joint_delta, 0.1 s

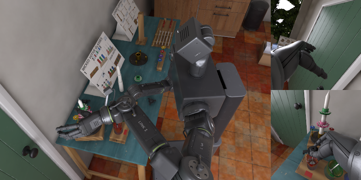R joints -4 12 -24 125 4 -67 58, 444 -47 978, 16 56 -81, 96 -27 0, 8, tips 13 25 104, 13 53 105, 6 38 52, -8 36 47, -18 35 43. L joints -29 124 53 130 38 -77 165, 541 234 1449, 91 -33 -26, -39 -90 -21, 81, tips 13 10 103, 18 -89 104, 3 -89 105, -11 -90 102, -24 -88 86. Torso joints 856. Base. Camera 298 611 2066, 2 -62 -78, -100 3 -5

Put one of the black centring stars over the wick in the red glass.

R488505499479502536496492t501511497i502489497m500500500r500499500l500500500 B500500500
